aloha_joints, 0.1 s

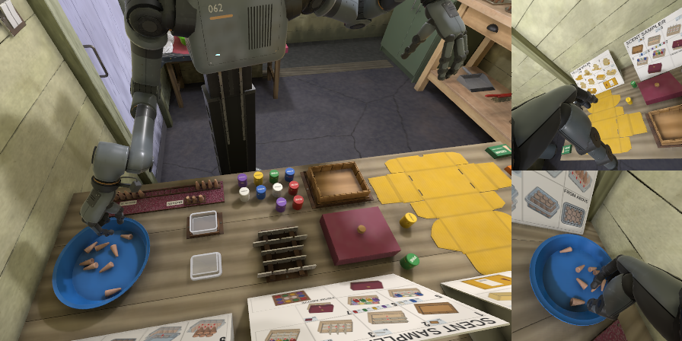R joints -25 18 8 118 -8 -74 57, 359 -488 906, -1 2 -100, 49 -87 -3, 8, tips 17 29 123, 25 64 125, 6 44 75, -13 40 67. L joints -25 60 57 126 -106 92 -167, 371 421 1226, 1 0 -100, -98 -17 -1, 96, tips 17 13 122, 29 -106 123, 6 -107 125, -18 -107 121. Torso joints 788. Base. Camera 796 -207 1551, -59 21 -78, 35 94 -1
[-0.442, 1.043, 0.989, 2.205, -1.859, 1.601, -2.914, 1.00, 0.017, 0.013, 0.122, 0.029, -0.106, 0.123, 0.006, -0.107, 0.125, -0.018, -0.107, 0.121, -0.441, 0.306, 0.148, 2.052, -0.144, -1.292, 0.997, 0.09, 0.017, 0.029, 0.123, 0.025, 0.064, 0.125, 0.006, 0.044, 0.075, -0.013, 0.040, 0.067, 0.788, 0.000, 0.000, 0.000]

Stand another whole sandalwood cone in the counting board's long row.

[-0.441, 1.045, 0.988, 2.206, -1.859, 1.601, -2.911, 1.00, 0.017, 0.013, 0.122, 0.029, -0.106, 0.123, 0.006, -0.107, 0.125, -0.018, -0.107, 0.121, -0.422, 0.483, 0.212, 1.960, 0.162, -1.116, 0.714, 0.09, 0.017, 0.029, 0.123, 0.025, 0.065, 0.125, 0.006, 0.044, 0.075, -0.013, 0.040, 0.067, 0.788, 0.000, 0.000, 0.000]
